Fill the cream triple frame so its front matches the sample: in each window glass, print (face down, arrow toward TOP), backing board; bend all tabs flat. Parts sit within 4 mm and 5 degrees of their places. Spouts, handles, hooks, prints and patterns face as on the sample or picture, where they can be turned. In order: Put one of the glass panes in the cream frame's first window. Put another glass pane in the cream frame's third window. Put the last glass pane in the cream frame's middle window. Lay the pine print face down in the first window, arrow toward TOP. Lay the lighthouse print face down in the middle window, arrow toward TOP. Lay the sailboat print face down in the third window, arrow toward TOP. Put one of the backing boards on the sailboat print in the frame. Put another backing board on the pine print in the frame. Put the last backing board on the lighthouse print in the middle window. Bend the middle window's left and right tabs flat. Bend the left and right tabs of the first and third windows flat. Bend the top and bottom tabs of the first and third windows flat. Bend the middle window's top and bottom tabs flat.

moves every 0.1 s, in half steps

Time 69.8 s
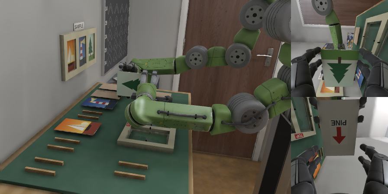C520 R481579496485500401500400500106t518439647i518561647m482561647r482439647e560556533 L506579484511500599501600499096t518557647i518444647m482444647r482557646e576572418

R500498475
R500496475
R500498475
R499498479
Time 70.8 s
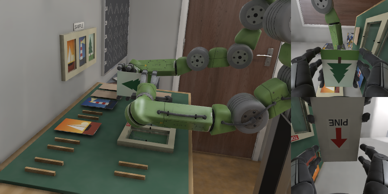C520 R481579490486500401499400500105t518440647i518561647m482561647r482439647e561557530 L506579483511500599501600499096t518557647i518444647m482444647r482557646e576572418

hold
Ri500496500m500496500r500504500
Rt500497500i500496500m500496500r500504500
Ri500501500m500501500r500504500
Rt500501500i500498500m500498500r500503500
Rt500506501i500492501m500492501r500508501
Ri500492501r500507501
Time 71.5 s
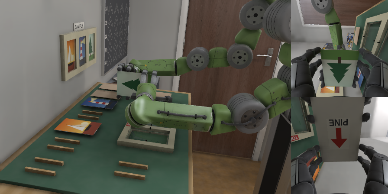C520 R481579490486500401499400500097t518443647i518556647m482556647r482444647e561557530 L506579483511500599501600500096t518557647i518444647m482444647r482557646e576572418

hold
hold
Rm500494501r500508501
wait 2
Lt500498500i500502500m500503500r500496500
Lt500499500i500500501m500500501r500500501
Lt500501500i500499500m500499500r500501500
Lt500502500i500499500m500499500r500502500
Lt500503500i500498500m500498500r500502500
Lt500503500i500497500m500497500r500503500
Lt500503500i500497500m500495500r500504500
Li500497500
Lm500498500r500501500
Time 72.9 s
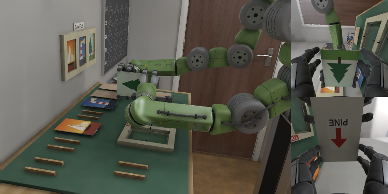C520 R481579490486500401499400500096t518444647i518556647m482556647r482444647e561557530 L506579483511500599501600499107t518562647i518439647m482438647r482562647e576572418

Li500498499
L501498496
R502498499 L501498488
R503498497504500501500 L498500475
R503500495506500500500 L496500460498500501500
